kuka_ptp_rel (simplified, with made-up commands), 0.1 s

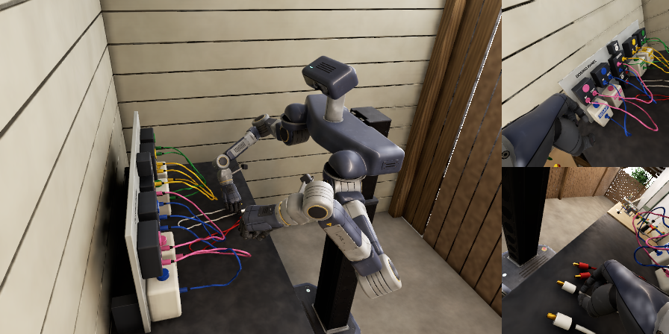R joints 76 71 -114 97 107 -66 -81, 322 -233 16, -11 -2 -99, -12 99 -1, 0, tips 16 40 123, 16 57 124, 6 43 73, -10 40 65, -21 39 58. L joints 82 76 -39 100 103 -95 -5, 406 342 386, 12 -25 -96, -88 43 -22, 12, tips 15 -28 124, 16 -66 125, 6 -44 75, -10 -40 66, -21 -39 59. Torso joints 606. Base. Camera 602 1031 1014, -23 -83 -51, -97 25 2

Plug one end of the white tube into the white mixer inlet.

R: PTP_REL {A1 -0.64, A2 0.00, A3 -0.14, A4 -0.81, A5 0.85, A6 -1.51, A7 0.58}
R: SET_thumb({thumb_x -0.2, thumb_y -0.9, thumb_z 0.7})
R: SET_little({little_x 0.3, little_y 0.6, little_z -1.0})
L: GRIP(12.3)
